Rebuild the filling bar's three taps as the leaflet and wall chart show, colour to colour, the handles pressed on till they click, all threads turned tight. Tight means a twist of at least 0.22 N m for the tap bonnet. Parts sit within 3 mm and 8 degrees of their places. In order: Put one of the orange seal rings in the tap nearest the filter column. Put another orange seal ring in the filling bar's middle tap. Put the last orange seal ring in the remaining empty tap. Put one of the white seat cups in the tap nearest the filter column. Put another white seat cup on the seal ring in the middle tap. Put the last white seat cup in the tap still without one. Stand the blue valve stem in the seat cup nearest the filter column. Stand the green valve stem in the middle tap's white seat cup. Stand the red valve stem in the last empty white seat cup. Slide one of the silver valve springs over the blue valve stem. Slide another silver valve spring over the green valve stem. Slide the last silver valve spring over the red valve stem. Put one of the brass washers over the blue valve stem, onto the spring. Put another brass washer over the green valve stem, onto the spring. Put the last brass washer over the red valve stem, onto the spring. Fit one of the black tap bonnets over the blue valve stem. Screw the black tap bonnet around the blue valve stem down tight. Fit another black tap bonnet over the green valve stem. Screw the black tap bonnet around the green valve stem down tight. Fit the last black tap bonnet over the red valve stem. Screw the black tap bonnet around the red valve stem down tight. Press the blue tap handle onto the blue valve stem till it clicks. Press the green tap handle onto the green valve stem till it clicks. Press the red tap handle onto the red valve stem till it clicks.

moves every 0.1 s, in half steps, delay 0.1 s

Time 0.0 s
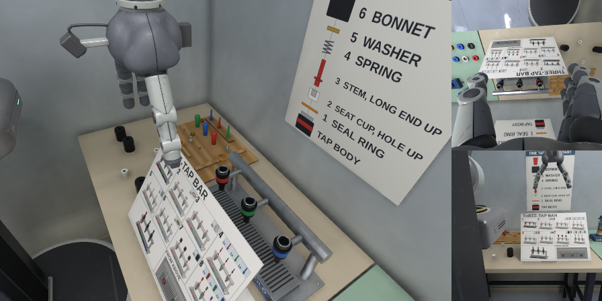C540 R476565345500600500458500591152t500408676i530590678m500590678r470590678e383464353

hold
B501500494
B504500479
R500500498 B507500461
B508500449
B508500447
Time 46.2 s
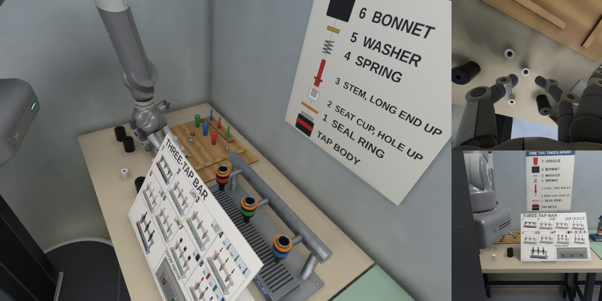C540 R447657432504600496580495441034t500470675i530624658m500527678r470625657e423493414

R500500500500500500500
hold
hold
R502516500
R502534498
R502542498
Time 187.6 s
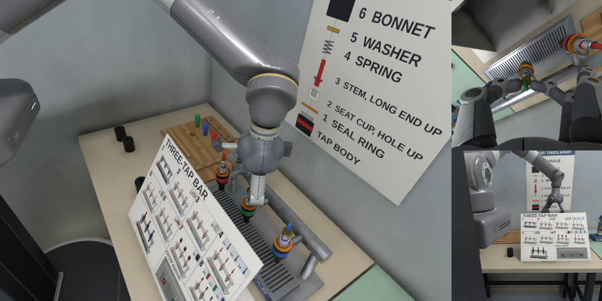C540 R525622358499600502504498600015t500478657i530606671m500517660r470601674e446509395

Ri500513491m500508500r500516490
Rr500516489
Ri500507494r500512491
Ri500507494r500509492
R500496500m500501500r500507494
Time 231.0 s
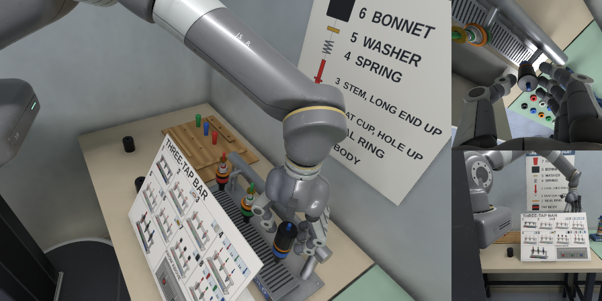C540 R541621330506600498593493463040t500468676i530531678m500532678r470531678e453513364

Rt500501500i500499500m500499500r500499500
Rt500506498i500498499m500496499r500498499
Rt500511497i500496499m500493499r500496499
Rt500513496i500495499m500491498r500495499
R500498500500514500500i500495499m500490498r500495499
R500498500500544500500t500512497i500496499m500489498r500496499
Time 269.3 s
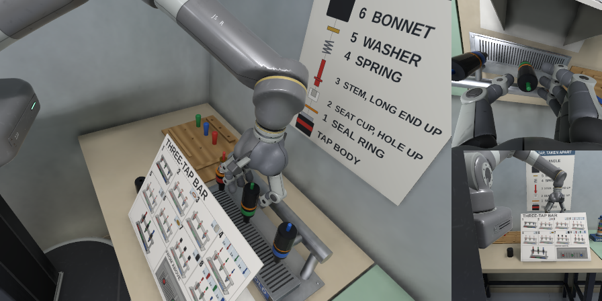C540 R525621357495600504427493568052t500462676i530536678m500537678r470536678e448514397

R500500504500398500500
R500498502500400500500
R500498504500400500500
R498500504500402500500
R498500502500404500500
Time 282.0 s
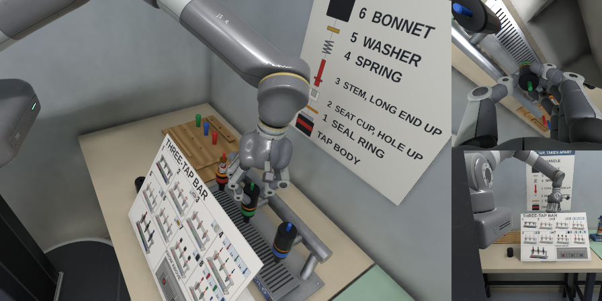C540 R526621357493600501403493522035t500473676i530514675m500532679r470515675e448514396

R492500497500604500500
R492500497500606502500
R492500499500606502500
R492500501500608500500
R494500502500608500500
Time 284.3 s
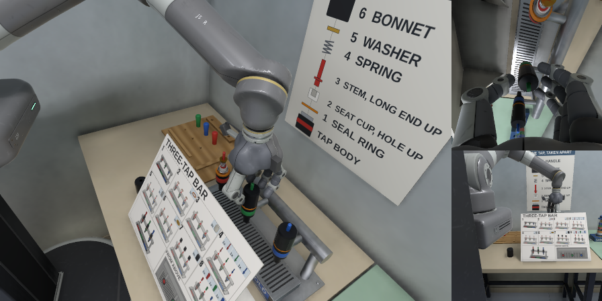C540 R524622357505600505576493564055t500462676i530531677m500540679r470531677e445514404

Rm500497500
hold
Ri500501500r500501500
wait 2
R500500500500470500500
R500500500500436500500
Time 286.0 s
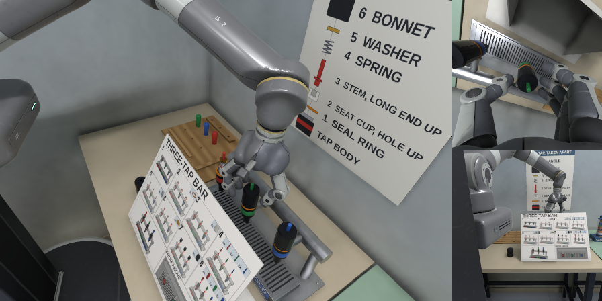C540 R525622357493600503414493551052t500461676i530536678m500537678r470536678e449514396

R500498502500454500500
hold
hold
hold
Rt500508500i500492500m500491500r500492500
Rt500512500i500488500m500487500r500488500
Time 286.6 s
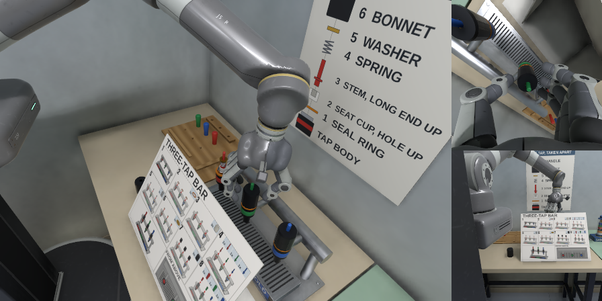C540 R525621357493600501403493524052t500461676i530536678m500537678r470536678e448514396

Rt500512500i500488500m500487500r500488500
Ri500494500m500498499r500494500
Rt500506498i500500499m500495498r500500499
Rt500514494i500497498m500490496r500497498
R498502500500498500500t500520491i500493497m500485495r500494497
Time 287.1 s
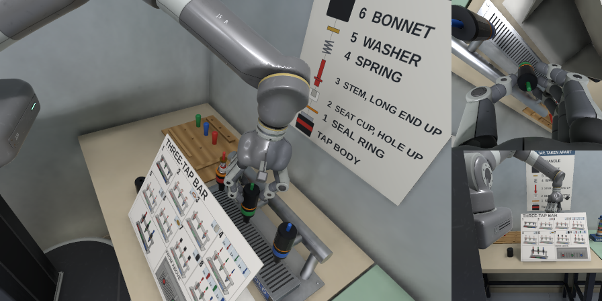C540 R526621357493600501403493525038t500470676i530525678m500531679r470525678e448514396

R498500500t500519493i500494498
R498498500500516500500t500520493i500493499m500482496r500493499
R496498500500542500500m500481495
R496498498500566500500m500480495
R494498496500584500500t500520493i500498499r500497499
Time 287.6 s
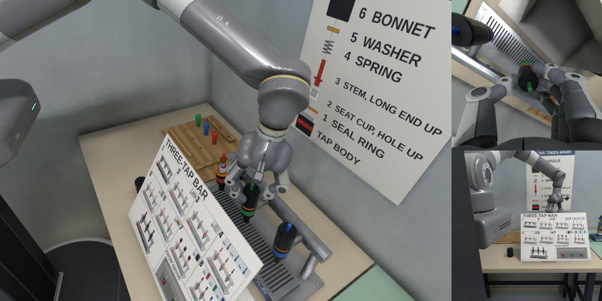C540 R526622357493600502408493538035t500473675i530517675m500531679r470517675e449515396

R492498495500594500500m500479494
R489500493500598500500i500498499
R490498497500596500500i500499500
R492500501500596502500m500478494
R494500502500598500500
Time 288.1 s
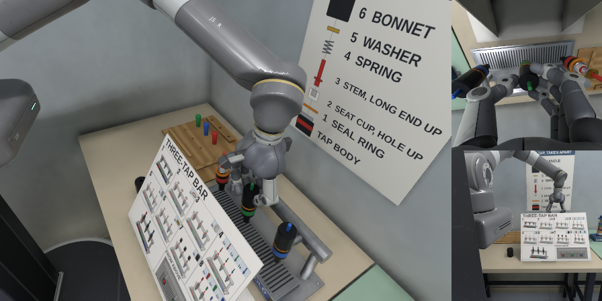C540 R525622356498600506468493594035t500474675i530514674m500532679r470514674e448514397

R494500502500598500500
R496500504500592500500i500499500m500476493
R496500504500584500500
R502500502500564500500m500475493r500498500
R500500504500530500500
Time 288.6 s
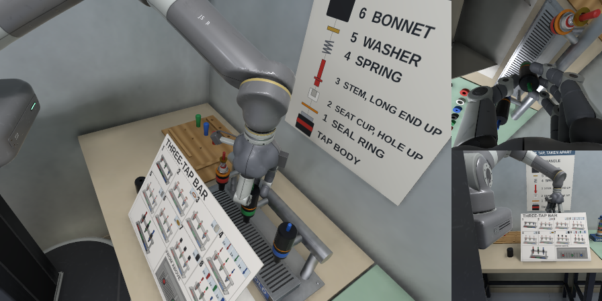C540 R524622356504600506551493586035t500475674i530514675m500532679r470514674e446513402

R500500504500510500500
R498500504
Rt500518494r500501501
Rt500509497m500487497r500501500
Rt500499500m500499500r500500499
Rt500498500i500502500m500501500r500501500
Rt500498500i500503500m500503500r500503500
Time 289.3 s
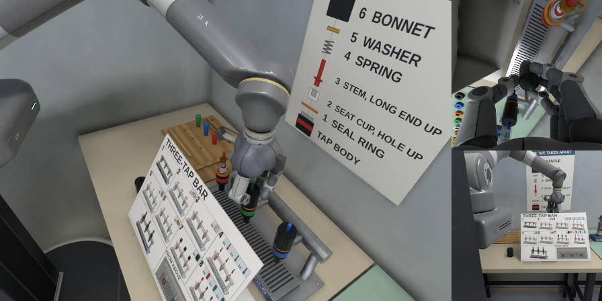C540 R525621356504600506562493578037t500474675i530513674m500533680r470513674e446514402

Rt500497500i500505501m500504500r500505501
Rt500492500i500514502m500507499r500514502
Rt500488501i500517503m500504499r500518503
Ri500516503m500500499r500516503
Rt500496500m500497499r500510501
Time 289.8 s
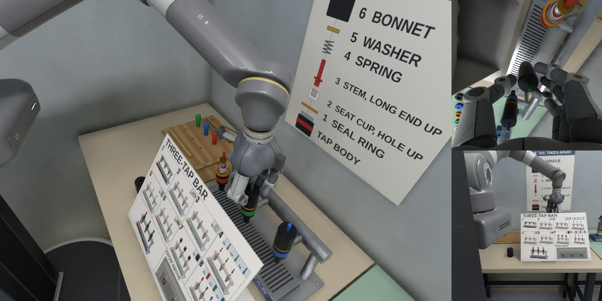C540 R524622357504600506562493578051t500466675i530526676m500540679r470525676e445514403

Rt500499500i500505500r500505500
Ri500503500r500503500
hold
Rr500501501
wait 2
R500480500t500498500i500502500m500502500r500502500
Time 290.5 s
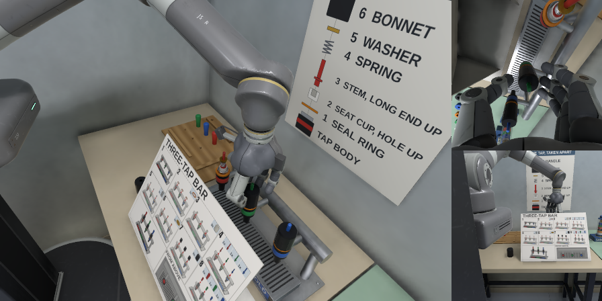C540 R524622357504600506562493578053t500461676i530536678m500537678r470536678e445514403

R500462500
R500450500i500502500
R498450502
R493454511
R482458523500498500500
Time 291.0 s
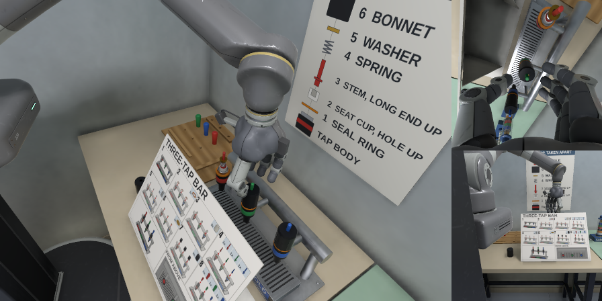C540 R524610357504600506562493578056t500459676i530538678m500539678r470538678e442508402

R463458547500496500500
R446460566500494502500
R435462573500492502500
R429464573500492502500e423456547
R423470569500492502500
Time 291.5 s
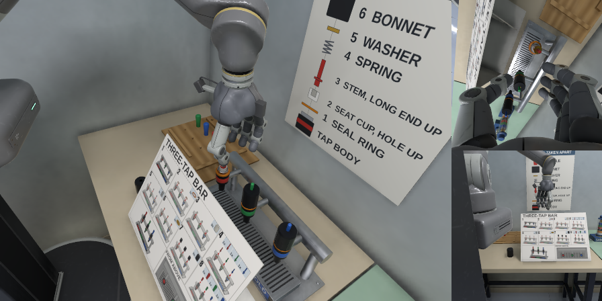C540 R511599373505600506558492581056t500459676i530538678m500539678r470538678e428497411

R414476566500490502500
R410482560500490502500
R406490555500490502500
R403502547498488502500
R401512541498488502500
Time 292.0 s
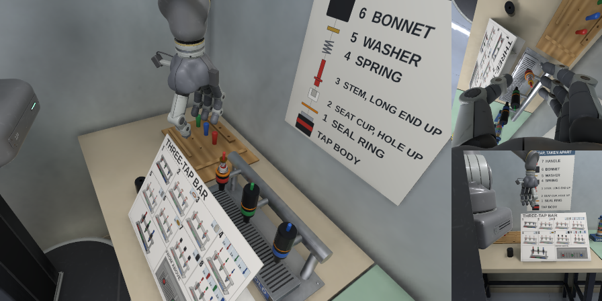C540 R486594390504600507550492586056t500459676i530538678m500539678r470538678e404485419

R402524533500490502500
R403538525500490502500
R407552518500488502500
R415564514500488502500
R426578509500488502500
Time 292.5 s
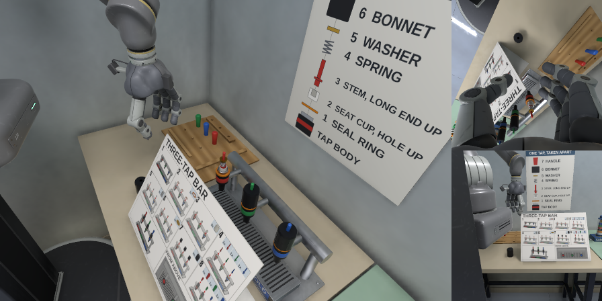C540 R459605397503600507541493591056t500459676i530538678m500539678r470538678e383478421

R438588504500490500500
R450594499500492500500
R462598499500492500500
R472602500500492500500
R480602499500492500500e577560537
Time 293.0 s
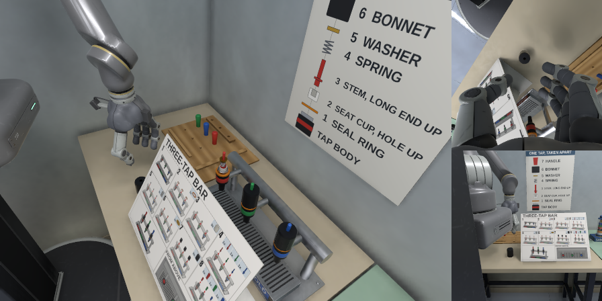C540 R445631398502600506532493594056t500459676i530538678m500539678r470538678e389483425

R488590499502494500500e569566537
R494574500502496500500
R498548500
R500524500502498500500
hold
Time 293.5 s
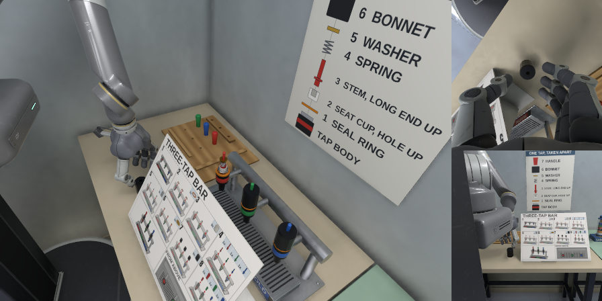C540 R442651398501600506528494596056t500459676i530538678m500539678r470538678e406498434

hold
R502500500
hold
hold
hold
R500516502500500498500
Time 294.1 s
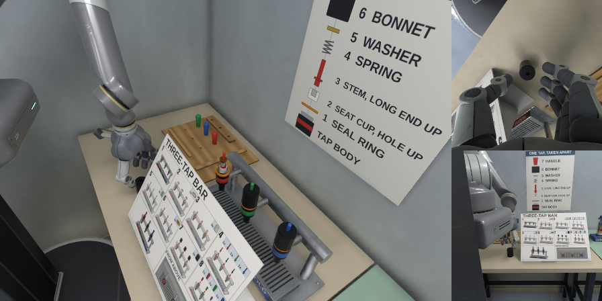C540 R442652398501600507528493596056t500459676i530538678m500539678r470538678e407499434

R502534504
R502542504
R502540502
R500532500500500498500e513536517
R498522500e505526514
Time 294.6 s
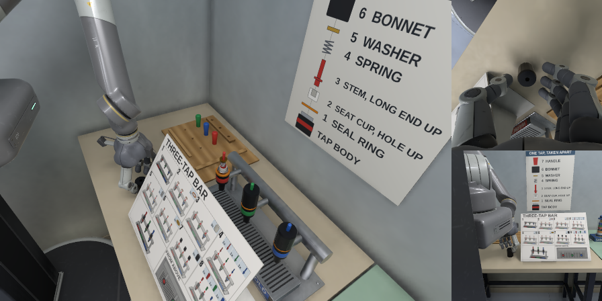C540 R443660399502600507528493596056t500459676i530538678m500539678r470538678e412507437

R500510500e502512506
hold
hold
Rt500504500i500496500m500496500r500496500
Rt500512500i500488500m500488500r500488500
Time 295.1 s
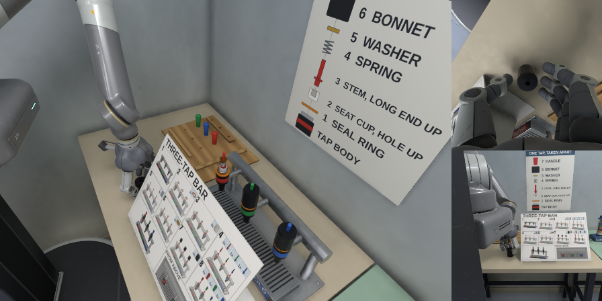C540 R443663399503600507528493596056t500459676i530538678m500539678r470538678e412511439

Ri500488500m500488500r500488500
Rt500501500i500499500m500499500r500499500
Rt500505499i500498499m500498499r500498499
Rt500509498i500497499m500495499r500496499
Rt500515496i500492498m500491498r500492498
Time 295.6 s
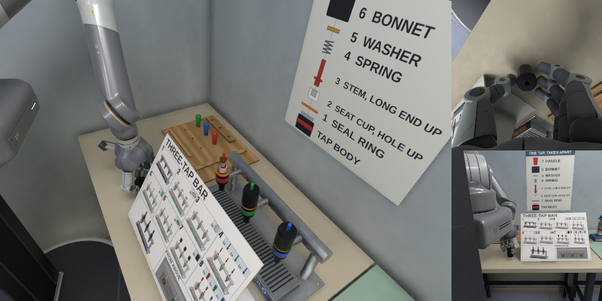C540 R443663399503600507528493596041t500467676i530530678m500531678r470530678e412511439

Rt500512497
Rt500511497i500495499m500488497r500495499
Ri500497500m500487497
Rt500509498m500486497
R500496498t500508498
R500482500500494500500t500507498m500488497
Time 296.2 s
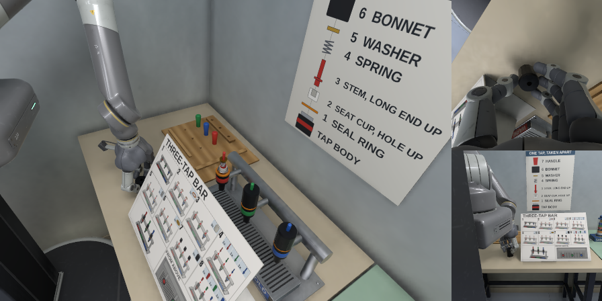C540 R443663399503600507528493596036t500473675i530521676m500532679r470521676e412511439

R500462500500486500500t500506499i500501501m500489498r500501501
R500434500498464498500t500505499m500490498e453446489
R502412500498440496500t500504499i500502501r500501501e431434489
R502400500498418494500t500504499m500491498r500501500e420428479
R506396500495404492500t500503499i500502500r500501500e416428472
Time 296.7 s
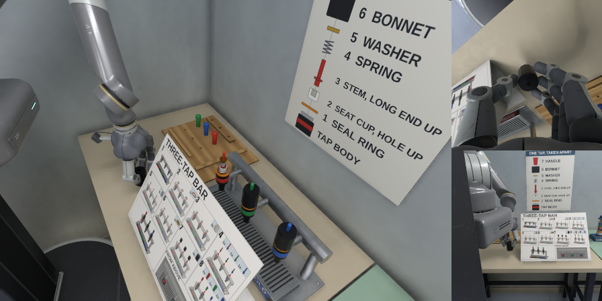C540 R443649399503600507500493600036t500472675i530522677m500532679r470522677e403499436

R508398497493396492500t500502499m500492498r500502500e420436467
R510406497494394494500e427444463
R514412499494394494500t500504499m500491498r500501500e437450458
R516414499494392494500t500506499i500499500m500491498r500499500e443454456
R518418497492392495500t500508498m500490498r500498500e453458451
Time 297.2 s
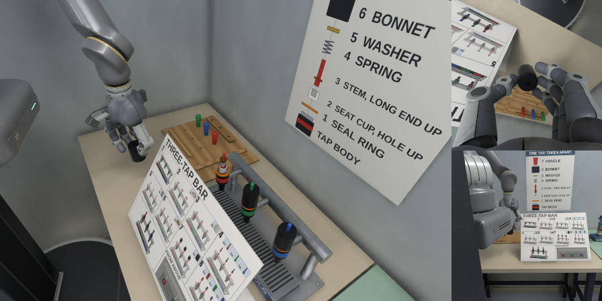C540 R445622398504600506417500555037t500471676i530524677m500531678r470524677e382481425

R522422496492394495500i500498500e462462446
R528424496494394496500e472464444
R532426494494392496500t500507498m500491498e482468441
R537432491492394497500t500505499e494470438
R545436491492394497500i500501500r500501500
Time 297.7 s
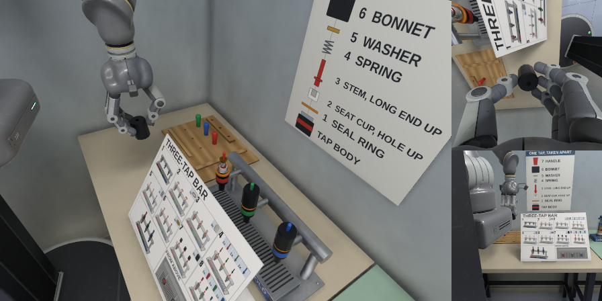C540 R452600397504600504410505456036t500471676i530522677m500531679r470522677e372470409

R557444490492394497500t500504499m500492498
R565456487492396497500
R563474488494408498500t500504499i500501500e542506501
R559490488494422498500e544514523
R557500490494426498500m500491498e547514515
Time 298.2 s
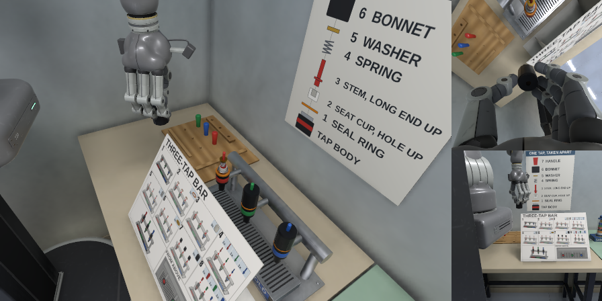C540 R467586393504600501487501401037t500471676i530523677m500531679r470523677e379466398

R559506488496426498500e555514510
R563514484496424498500e559518510
R567522485494422498500
R571530487494420498500
R575536485494418498500
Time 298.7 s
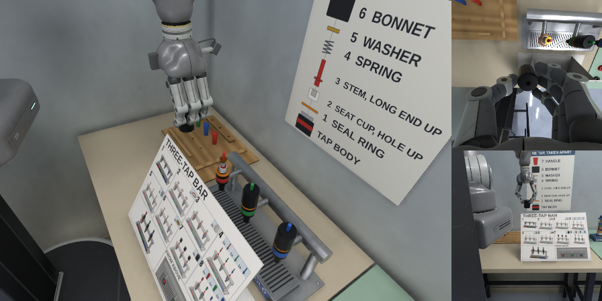C540 R484589390505600499558496418037t500471676i530523677m500531679r470523677e396472402

R577540483496422498500
R577540483496430498500
R561530488496450498500
R541516491498470498500
R520504497500486496500
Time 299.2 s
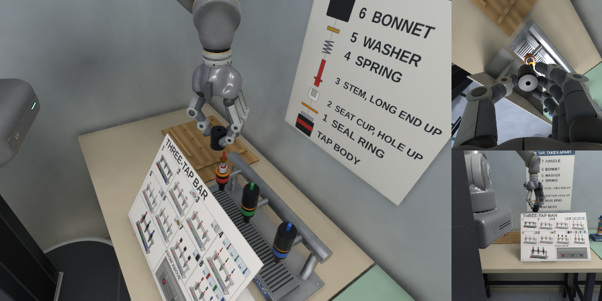C540 R504600386505600497596494473037t500471676i530523677m500531679r470523677e416481402

hold
hold
R500500500
hold
hold
